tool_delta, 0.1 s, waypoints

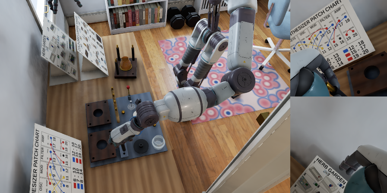R -441 700 1149, 0 100 0, -91 0 -41, 119, tips 21 -14 152, 30 130 154, 6 130 155. L -117 1000 465, -3 100 -2, 92 4 40, 2, tips 24 -41 133, 27 -73 135, 9 -54 82. Base. Camera 1162, 0 80 60, 100 1 0

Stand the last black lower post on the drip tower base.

R500500500500500500500t500500500i500500500m500500500 L524511471500500501498t503484493i503515492m500498498 B500500500
